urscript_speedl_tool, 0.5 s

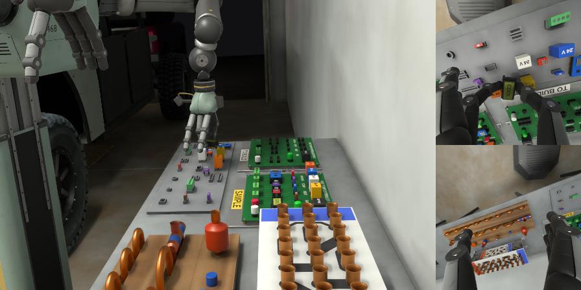R -252 74 788, 0 100 0, 37 0 93, 126, tips 0 -75 145, 23 74 147, 0 74 147, -23 74 147. L -51 365 1355, 0 100 0, 44 0 90, 19, tips 0 20 144, 23 -87 141, 0 -17 146, -23 -91 139. Base. Camera 448, -2 27 96, 100 6 0

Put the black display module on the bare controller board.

speedl(in_tool([-0.001, 0.001, 0.000, 0.00, 0.00, 0.00]), a=5) # right
rq_move(0) # right
set_thumb([0.000, 0.000, 0.000]) # right
set_index([0.000, 0.000, 0.000]) # right
set_middle([0.000, 0.000, 0.000]) # right
set_ring([0.000, 0.000, 0.000]) # right
speedl(in_tool([-0.233, 0.115, -0.001, -0.01, 0.00, 1.64]), a=5) # left
rq_move(247) # left
set_thumb([0.000, 0.000, 0.000]) # left
set_index([0.000, 0.006, 0.003]) # left
set_middle([0.000, 0.000, 0.000]) # left
set_ring([0.000, 0.004, 0.003]) # left
set_base([0.000, 0.000, 0.000])
